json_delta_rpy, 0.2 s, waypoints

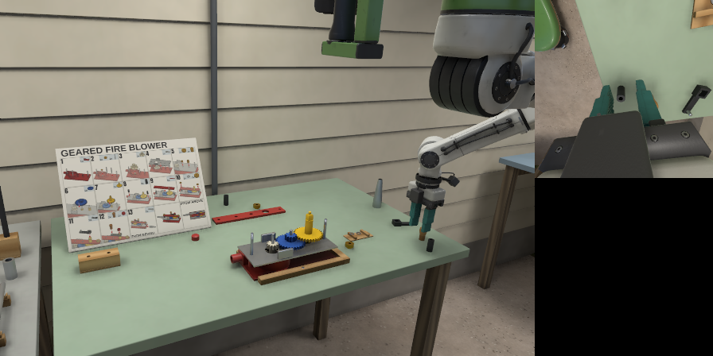R 631 -284 90, 0 1 -100, 100 1 0, 36. Base. Camera -149 627 609, 84 -43 -33, -45 -89 4

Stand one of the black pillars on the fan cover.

{"arm": {"position": {"x": -12.7, "y": -35.0, "z": -14.3}, "rotation": {"roll": -0.5, "pitch": -0.1, "yaw": -0.5}}, "base": {"forward": 0.2, "left": 0.0, "turn_left": 0.0}}
